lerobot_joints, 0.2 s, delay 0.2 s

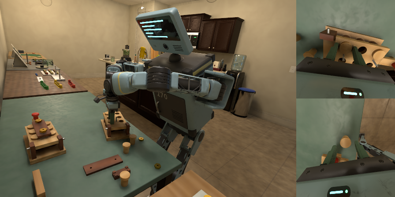R joints 112 89 -99 140 -98 83 -51, 301 -364 79, 0 0 -100, -98 -21 0, 55. L joints 124 -10 -109 79 -75 72 69, 426 -127 86, 1 0 -100, -29 -96 0, 45. Torso joints 436. Base. Camera 831 620 512, -64 -71 -31, -76 64 10
{"right_j1.pos": 112.4, "right_j2.pos": 89.3, "right_j3.pos": -99.3, "right_j4.pos": 140.3, "right_j5.pos": -97.7, "right_j6.pos": 83.4, "right_j7.pos": -50.6, "right_grip.pos": 50, "left_j1.pos": 124.4, "left_j2.pos": -10.4, "left_j3.pos": -109.2, "left_j4.pos": 79.4, "left_j5.pos": -74.9, "left_j6.pos": 71.6, "left_j7.pos": 68.7, "left_grip.pos": 41, "t1.pos": 436.4, "forward.pos": 0.0, "left.pos": 0.0, "turn_left.pos": 0.0}

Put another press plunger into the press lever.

{"right_j1.pos": 109.3, "right_j2.pos": 88.4, "right_j3.pos": -101.2, "right_j4.pos": 139.4, "right_j5.pos": -101.5, "right_j6.pos": 80.2, "right_j7.pos": -50.1, "right_grip.pos": 50, "left_j1.pos": 128.2, "left_j2.pos": -8.8, "left_j3.pos": -105.7, "left_j4.pos": 80.2, "left_j5.pos": -72.0, "left_j6.pos": 75.5, "left_j7.pos": 67.7, "left_grip.pos": 41, "t1.pos": 436.5, "forward.pos": 0.0, "left.pos": 0.0, "turn_left.pos": 0.0}
